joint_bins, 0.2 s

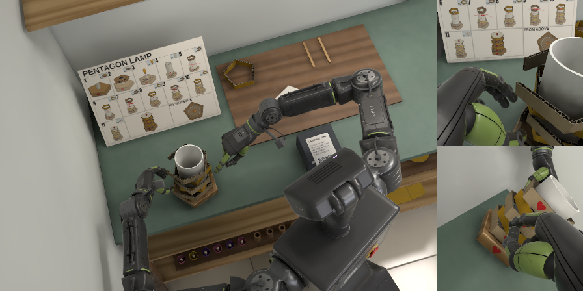R joints 70 49 -86 105 99 -33 -32, 458 -60 89, 9 28 -96, 27 92 29, 0, tips 33 78 95, 28 110 122, 6 40 65, -10 38 59, -22 38 54. L joints 70 50 -80 88 100 -39 19, 553 135 107, -18 -55 -81, -95 32 0, 39, tips 15 -20 125, 24 -74 125, 6 -74 125, -10 -40 66, -21 -39 59. Torso joints 385. Base. Camera -182 429 1740, 38 -27 -88, -71 -70 -9

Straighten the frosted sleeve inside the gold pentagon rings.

128 128 128 128 128 128 128 0 128 128 128 128 128 128 128 128 128 128 128 128 128 128 128 129 128 129 126 130 125 124 112 128 132 128 128 123 127 128 123 128 128 128 128 128 128 128 128 128 128 128
